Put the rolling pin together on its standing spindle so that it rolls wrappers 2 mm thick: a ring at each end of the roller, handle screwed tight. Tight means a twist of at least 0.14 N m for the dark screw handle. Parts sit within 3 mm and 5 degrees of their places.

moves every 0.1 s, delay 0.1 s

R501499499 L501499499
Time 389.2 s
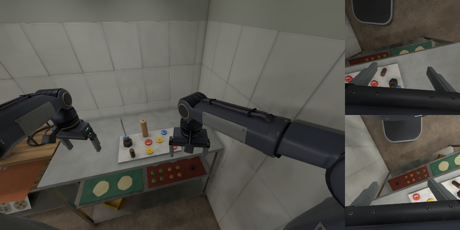C538 R515612330500600500400500507110e563537270 L411612338500600500400500507110e423539262

B505500500
B517500500
B532500500
B545500500
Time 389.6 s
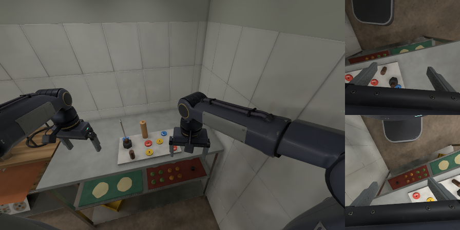C538 R515611331500600500400500507110e563537270 L411612339500600500400500507110e423539262

B551500500
B554500500
B549500500
R500499496 B542500500
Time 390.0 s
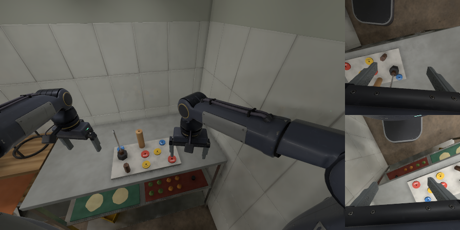C538 R515612330500600500400500507110e563537267 L411612338500600499400500507110e423539259

B527500500
hold
hold
hold
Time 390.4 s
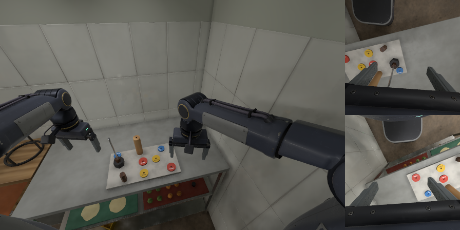C538 R515612329500600500400500508110e563537268 L411612337500600499400500507110e423539260

hold
L501501503
hold
hold
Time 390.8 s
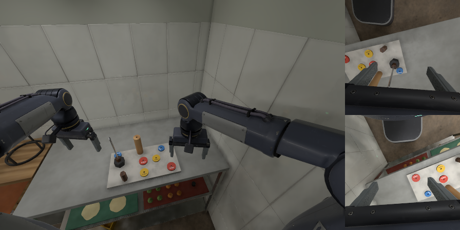C538 R515612330500600500400500507110e563537270 L411612338500600500400500507110e423539262

hold
hold
hold
R508500491 L509505505502498500460
R516499481 L518512511505495500460
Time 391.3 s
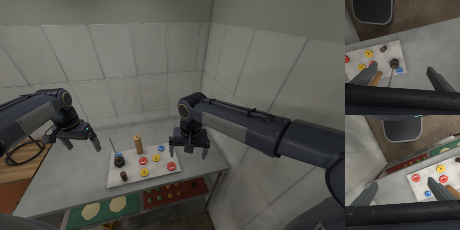C538 R515612330500600500400500507110e563537270 L411612338500600500400500507110e423539262

R524499472 L528519516508492501460
R528499467 L534523521510490501500
R529499466 L538526525511489501500
R527499469 L538527525511489501466
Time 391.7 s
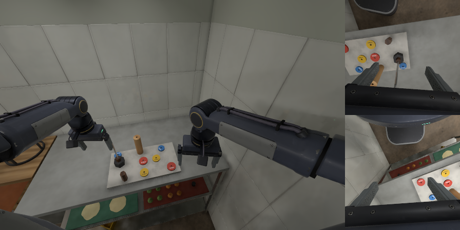C538 R524612319500600500400500507110e572537259 L422620345499600510400499496096e424539264

R521500476 L538528526512489501500
R514500484 L538527526512489502500
R506499491 L537527525511489502500
L537527525511489502500
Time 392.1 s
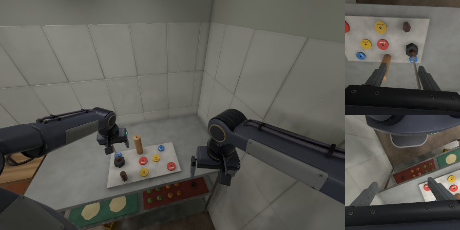C538 R533612309500600500400500507110e580538248 L438633357493596525402498479066e426540275

L538527526511489503500
L538527525511489504500
R501500499 L536526524511489504500
L536526525511489504500
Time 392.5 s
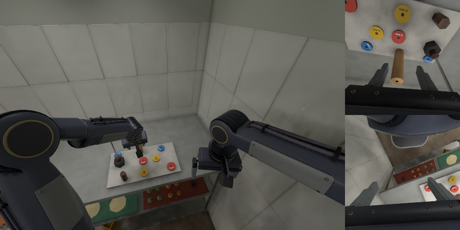C538 R534612309500600500400500507110e581538248 L454645368483591538407498462062e437543291

L537527525511489505500
L535526524510489506500
L535525524510489506500
L534526524510489506500
